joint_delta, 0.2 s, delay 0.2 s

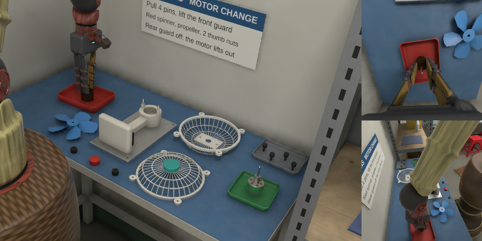R joints -36 28 33 82 1 37 -66, 519 356 860, -2 -1 -100, -98 -20 2, 27. Torso joints 248. Base. Camera -216 -705 1565, 63 56 -54, 70 -71 9

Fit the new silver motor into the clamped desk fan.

R500485494506500514500500 B500500500
